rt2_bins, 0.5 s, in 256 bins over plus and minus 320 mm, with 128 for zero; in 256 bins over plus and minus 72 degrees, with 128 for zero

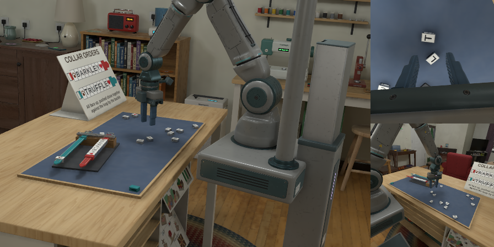R 476 -28 95, 0 0 -100, -93 36 0, 42. Camera -403 1466 601, 42 -86 -28, -89 -45 6

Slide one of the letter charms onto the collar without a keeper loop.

0 127 123 112 128 128 112 158
